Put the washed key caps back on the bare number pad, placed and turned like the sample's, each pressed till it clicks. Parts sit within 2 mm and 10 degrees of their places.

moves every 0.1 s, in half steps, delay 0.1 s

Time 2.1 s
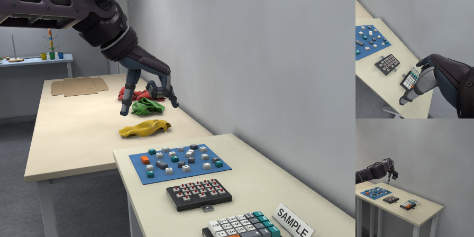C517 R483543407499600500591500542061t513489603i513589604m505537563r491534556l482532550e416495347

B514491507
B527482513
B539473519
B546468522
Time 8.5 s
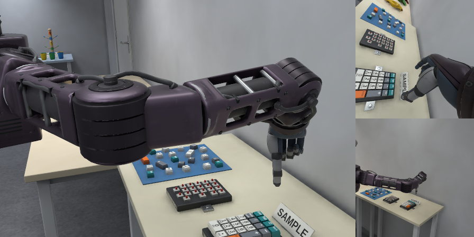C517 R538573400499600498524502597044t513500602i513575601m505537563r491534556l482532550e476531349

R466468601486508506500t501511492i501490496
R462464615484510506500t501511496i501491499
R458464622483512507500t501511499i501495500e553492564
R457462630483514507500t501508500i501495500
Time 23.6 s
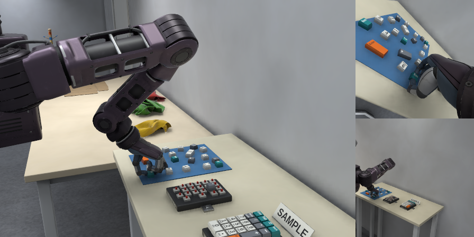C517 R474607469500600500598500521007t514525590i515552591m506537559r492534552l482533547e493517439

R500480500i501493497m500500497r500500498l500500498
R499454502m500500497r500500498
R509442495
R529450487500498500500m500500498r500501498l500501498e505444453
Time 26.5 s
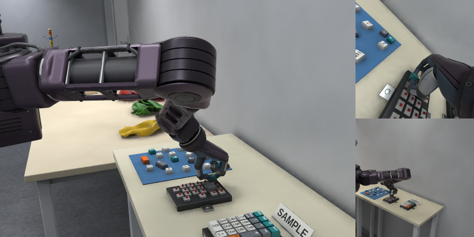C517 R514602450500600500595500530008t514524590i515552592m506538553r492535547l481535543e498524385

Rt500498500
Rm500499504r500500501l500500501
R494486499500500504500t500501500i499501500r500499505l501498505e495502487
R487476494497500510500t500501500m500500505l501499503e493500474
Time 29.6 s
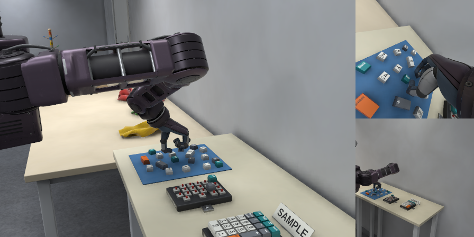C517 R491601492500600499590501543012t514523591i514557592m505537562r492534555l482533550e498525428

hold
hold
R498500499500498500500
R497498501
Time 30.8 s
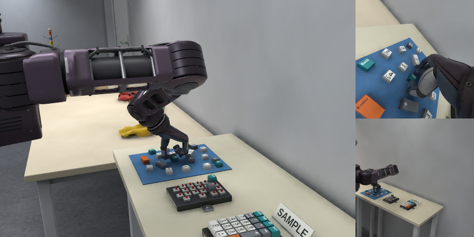C517 R491606493500600500590500544012t514523591i514557592m505537562r492534555l482533550e497529429

R497504501
hold
hold
Rt500504500i501495500
hold
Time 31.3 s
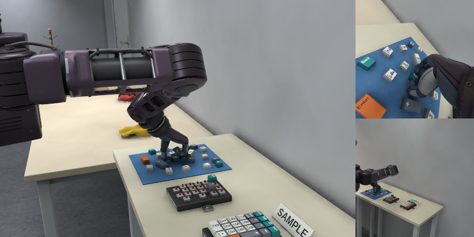C517 R491607493500600500590500544012t514523591i514557592m505537562r492534555l482533550e497530430

Rt500504500i500495500
Rt500501500i500497500
Rt500500499i500497499
Rt500503498i501495497m500500498r500500498l500501499
Rt501505497i502494496m500500497l501500498
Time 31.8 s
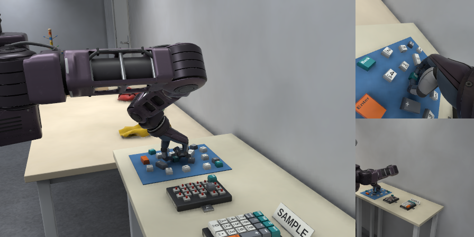C517 R491607493500600500590500544007t514525591i515552592m505537562r492534555l482533550e497530430

R497496501i501494497r500500498l501500498
R497490501t501507497i501493497m500500497r500500498l501500498
R497466501r500500498l500500498
R499446497m500500497r499500498l500500498e500446496
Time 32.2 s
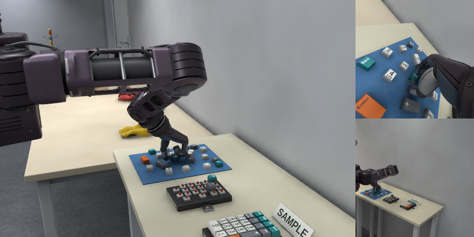C517 R491606493500600500590500544007t515525590i515551592m505537559r492534553l483533547e497530429

R507442481500502500500r499500498l500500498e501430485
R518456460500504500500e504440464
R531476437500508500500m500500498r500501498l500501498
R539490419500508500500
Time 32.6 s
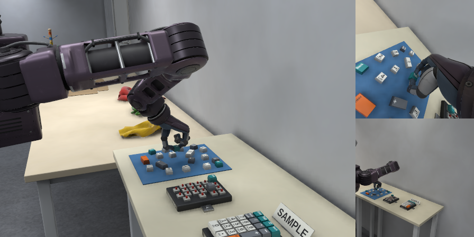C517 R493597490500600500590500543006t515525590i515551592m505537556r491534550l482533545e498519426

R549498404500510500500
R553500397500510500500m500501498r500501498l500501499
R552500394500510500500
R552500394498510499500
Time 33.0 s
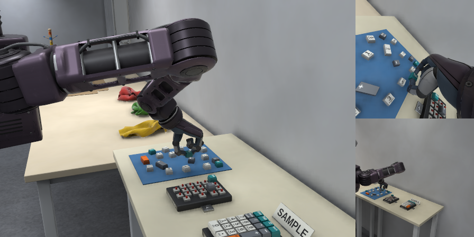C517 R502596472500600501593500537007t515525590i515551592m505537554r492535548l482534544e500518407

R549502399498510499500
R546504411498510499500e480530390
R535506428
R527506444500506500500
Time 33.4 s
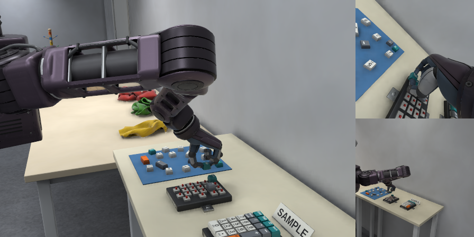C517 R511596453500600500595500532007t515525590i515551592m505538553r492536547l482535543e498521386

R514506471e488518465
R504506491e494518484
Re498514495
hold
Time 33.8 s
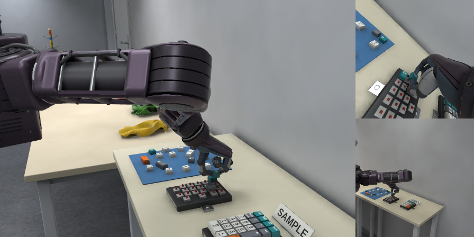C517 R515598445500600500596500529007t515525590i515551592m505538553r492536547l482535543e495525376

hold
R499512502498498499500
R499524502t500505498i501495497r500501499
R499524502500498500500t500504499i501495498r500501500
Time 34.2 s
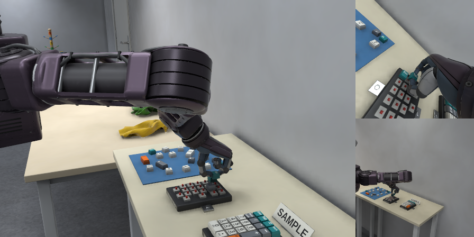C517 R515599445500600500596500529007t515525590i515551592m505538553r492536547l482535543e495526377

R497514501i501496499m500500501
R497506501t500503499r500499501l500500501
Rt500502499i500498499
Rt500501499i500499499r499500500
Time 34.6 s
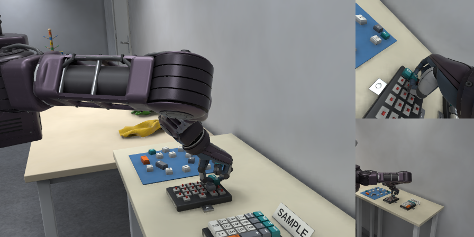C517 R515602445500600500595500530007t514525591i516551592m505538553r492536547l482535543e496528377

Rt500499500i500501500m500500499r500501499l500500499
Rt500496501i500503500
Ri500504500
Rt500497500
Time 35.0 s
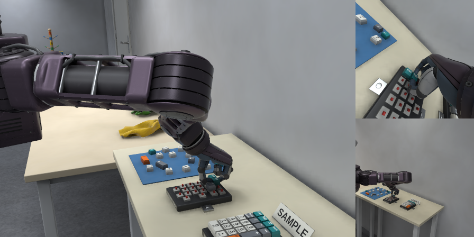C517 R515602445500600500595500530009t514524591i515552592m505538553r492536547l481535543e496528377

Rt500500499i499503500m500499503r500500501l500500501
hold
R497496501t500501500m500499504l500500502
R494486499498500504500m500500505r500499503l501498504
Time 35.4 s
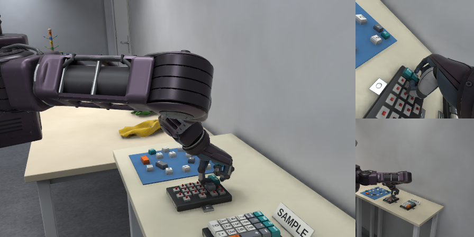C517 R515602445500600500595500530013t514522590i515556592m505537555r492536548l481535543e496528377

R487476496496500507500m500500505r500498506l501498504
R478480491497500512500m500500504l500500502
R472494489497500512500m500500503r500500503l500500501
R478508489r500500502l501499502
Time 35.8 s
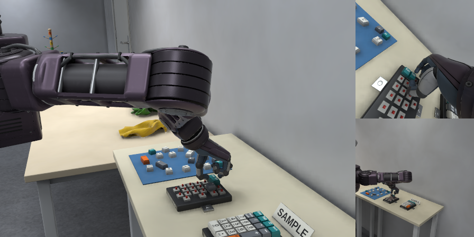C517 R513599444495600499595505530012t514522591i514557592m505537560r492534553l482533547e495526376

R488516497498500504500l500500501
R496518500l500500501
R497518501r500499501l500500501
R497516501
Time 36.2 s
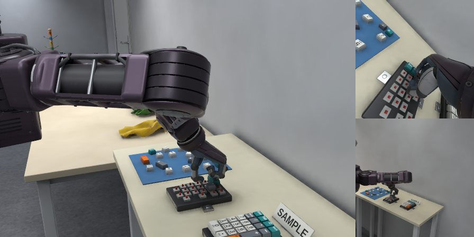C517 R511601443493600498595508530012t514522591i515556590m505537562r492534555l482533549e495527375

hold
Ri499502503
Ri499502504
hold
R496508500i499503505
R496494500498500499500
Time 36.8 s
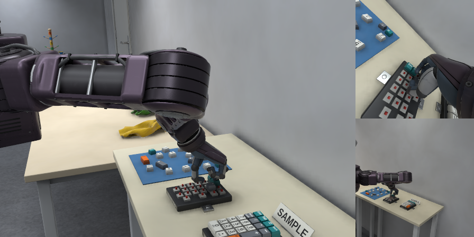C517 R511601443493600498595507530011t514522591i515555590m505537562r492533556l482533550e495527375

R496486507500490496500i499503504
R498482521502472492500e498486495
R499484539504450491500i500501500e498496499
R500490555504432491500i500499498e500504500
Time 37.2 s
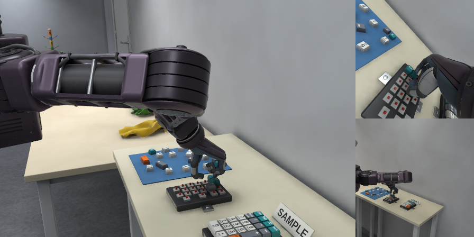C517 R511598445497600499591504541013t514522591i514558594m505537562r492533556l482533550e494526374

R502498565504418495500e505498513
R503500575503406499500i500499498e511492528
R504500573502408501500i500499499e517480548
R502500563502422501500e517472553
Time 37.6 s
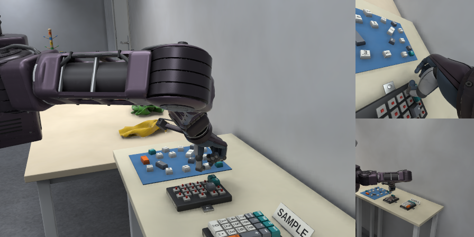C517 R511598458499600499556501583012t514522591i514557592m505537562r492533556l482533550e495525377

R501498552503434499500
R501498547501442498500e513478560
R505502549501442498500e512518548
R504504551501438498500e511562532
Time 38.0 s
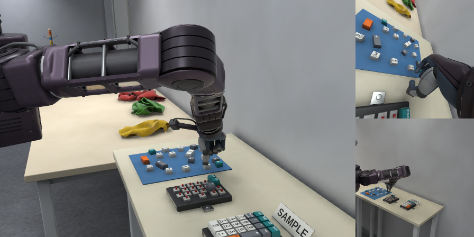C517 R512598468500600499516501599012t514522591i514557592m505537562r492533556l482533550e498519388

R500508547502438501500e508574533
R499510539502446501500
R498512532500458500500
R496510522501472498500
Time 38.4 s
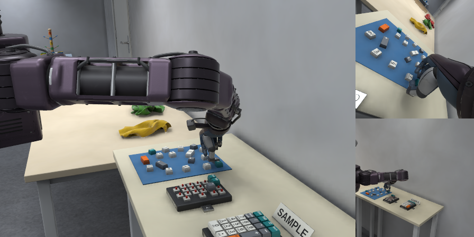C517 R513600477499600500478500598012t514522591i514557592m505537562r492533556l482533550e500531396

R497506512501486498500
R498504504
hold
hold
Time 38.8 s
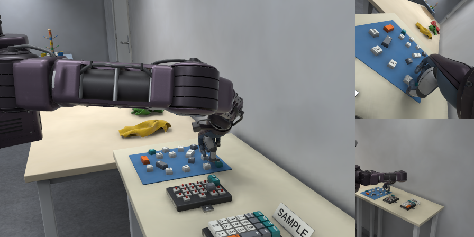C517 R513601479500600500469500595012t514522591i514557592m505537562r492533556l482533550e501534400

hold
R497512501
R497524501500498500500
R497530501
R497524501
